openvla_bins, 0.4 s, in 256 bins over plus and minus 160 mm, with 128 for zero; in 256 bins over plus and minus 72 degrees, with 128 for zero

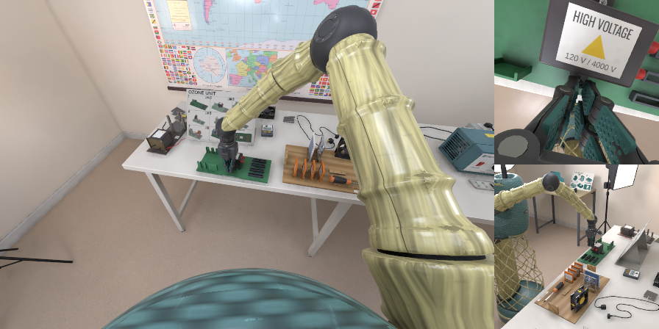R -85 11 917, 1 70 71, 97 16 -16, 8. Camera 731, 0 -70 -72

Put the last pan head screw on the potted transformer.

127 131 131 128 128 128 0
